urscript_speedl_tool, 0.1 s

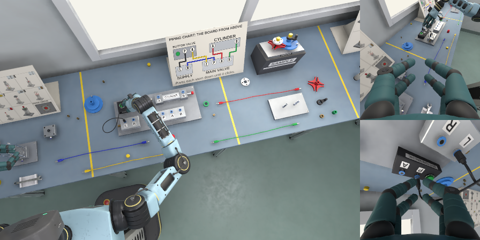R -254 1190 434, -44 83 34, -72 -11 -68, 10, tips 19 -13 131, 19 13 131, -19 13 131, -19 -12 131. L -684 1013 147, 64 56 53, 63 0 -77, 18, tips 19 17 131, 19 -17 131, -19 -17 131, -19 17 131. Base. Camera 1302, 0 96 28, 100 0 0

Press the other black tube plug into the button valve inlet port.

speedl(in_tool([0.023, -0.006, 0.046, 0.19, 0.33, -0.08]), a=5) # right
rq_move(224) # right
set_thumb([0.000, 0.000, 0.000]) # right
set_index([0.000, 0.000, 0.000]) # right
set_middle([0.000, 0.000, 0.000]) # right
set_ring([0.000, 0.000, 0.000]) # right
speedl(in_tool([0.000, 0.000, 0.000, 0.00, 0.00, 0.00]), a=5) # left
rq_move(214) # left
set_thumb([0.000, 0.000, 0.000]) # left
set_index([0.000, 0.000, 0.000]) # left
set_middle([0.000, 0.000, 0.000]) # left
set_ring([0.000, 0.000, 0.000]) # left
set_base([0.000, 0.000, 0.00])
